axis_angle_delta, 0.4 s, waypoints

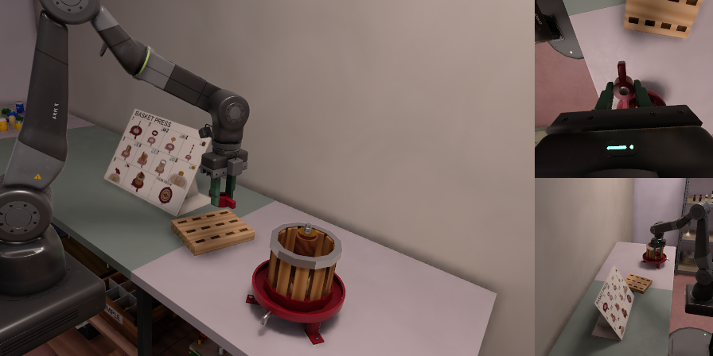R 416 -242 227, 0 1 -100, 100 -8 0, 35. Base. Camera -235 -815 643, 76 52 -38, 60 -79 11

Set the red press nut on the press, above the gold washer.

position: 2.5 -14.4 4.5; rotation: -0.03 0.00 1.00 13.3; gripper: 2.5
